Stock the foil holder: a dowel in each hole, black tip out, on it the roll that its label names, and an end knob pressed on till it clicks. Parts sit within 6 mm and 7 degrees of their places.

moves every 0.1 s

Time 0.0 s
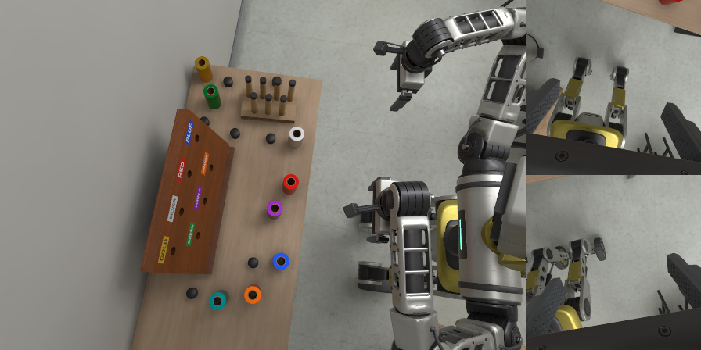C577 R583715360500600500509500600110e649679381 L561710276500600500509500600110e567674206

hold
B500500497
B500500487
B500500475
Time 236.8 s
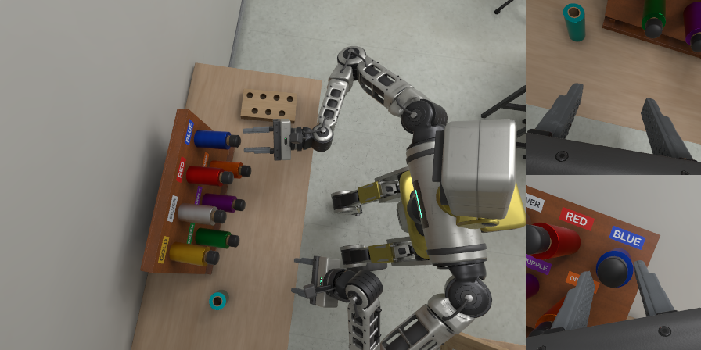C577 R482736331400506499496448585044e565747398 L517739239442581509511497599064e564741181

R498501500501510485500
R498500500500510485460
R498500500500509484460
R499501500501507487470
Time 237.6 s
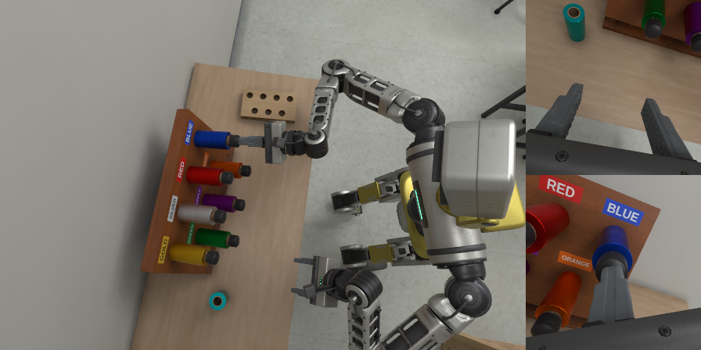C577 R479737331406531514496448585000e552747387 L517739239442581509511497599064e564741181

R484506502
R482508505
R483508506
R492506505
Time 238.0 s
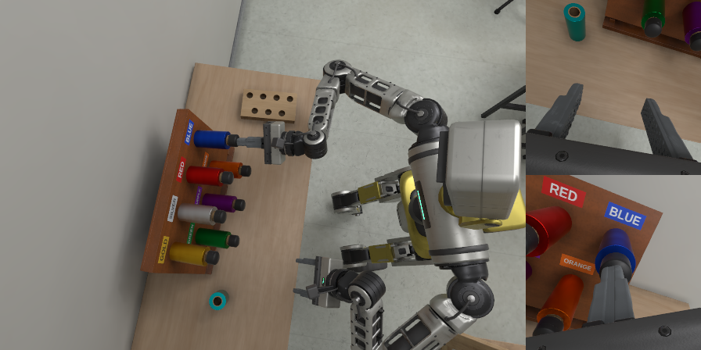C577 R478737330406530514496448585000e552747386 L518739239441580509511497599064e564741181

R509501502e501496503
R516497500
R513495499
hold
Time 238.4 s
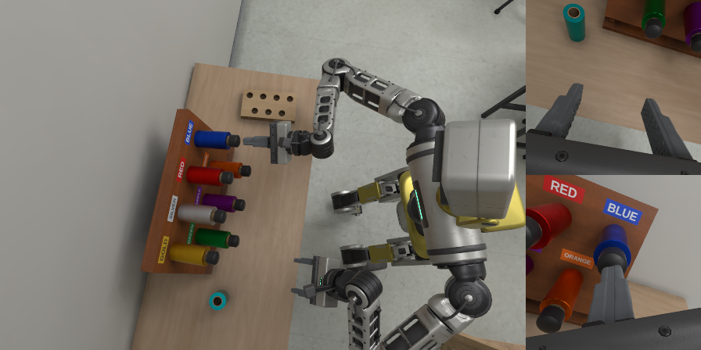C577 R483736331406531514496448585000e552746387 L517739239442581509511497599064e564741181

hold
hold
R505498499500500500540
R510496498500500500540
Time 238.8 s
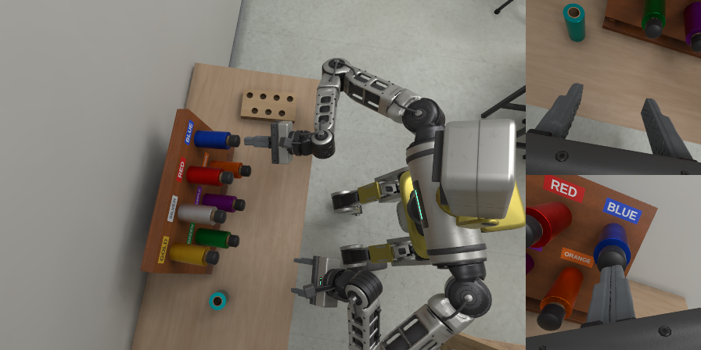C577 R484736331406531515496448585015e552746387 L517739239442581509511497599064e564741181

R518494496500500500540
R525492496500500500534
R528490495
R527491495
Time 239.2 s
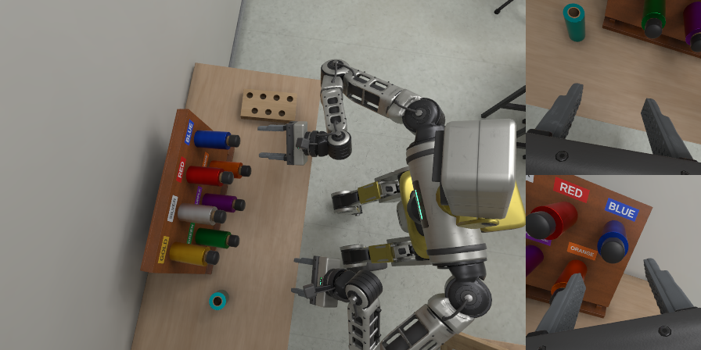C577 R495732328406531514496448585064e551746386 L517739239442581509511497599064e564741181

R520493496
R511496498
R504498499
hold
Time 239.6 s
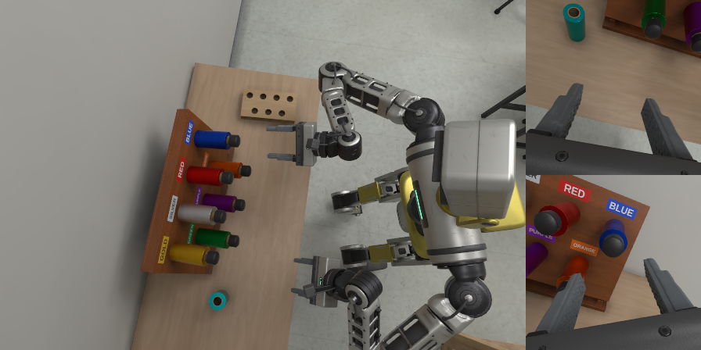C577 R499731328406531514496448585064e550746384 L517739239442581509511497599064e564741181

R500500500
hold
hold
hold
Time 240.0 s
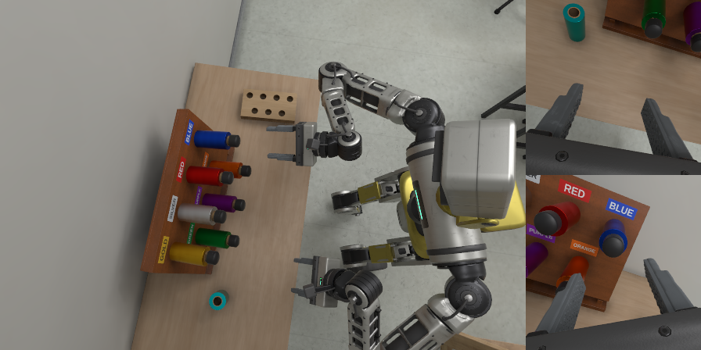C577 R499731328406531514496448585064e550746384 L517739239442581509511497599064e564741181

hold
hold
hold
hold
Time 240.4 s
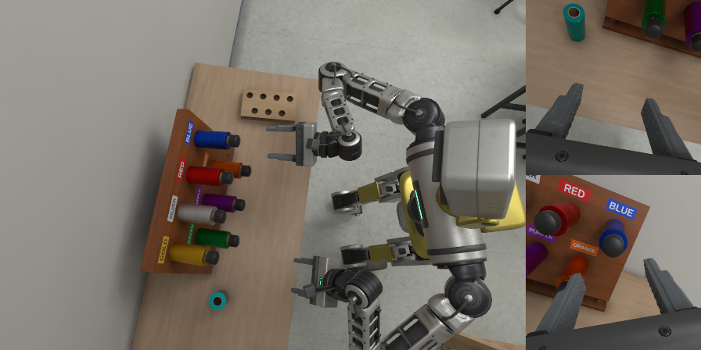C577 R499731328406531514496448585064e550746384 L517739239442581509511497599064e564741181

done
